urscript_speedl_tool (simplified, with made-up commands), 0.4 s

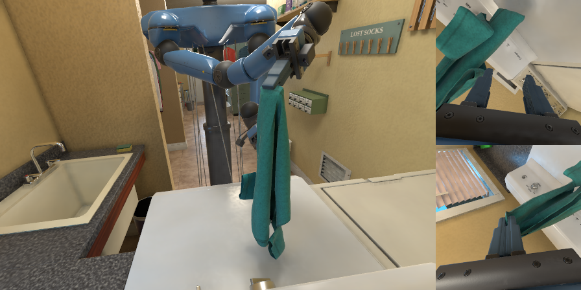R 109 67 444, -59 58 -56, 39 81 43, 3. L 153 315 564, 20 51 -84, 74 48 47, 51. Base. Camera 1478, -3 40 91, 100 7 0

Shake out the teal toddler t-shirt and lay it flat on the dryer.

right: speedl(in_tool([-0.006, 0.004, -0.033, 0.17, 0.14, 0.10]), a=5)
right: rq_move(247)
left: speedl(in_tool([-0.035, -0.031, -0.041, -0.02, -0.35, 0.55]), a=5)
left: rq_move(117)
set_base([0.000, 0.000, 0.000])
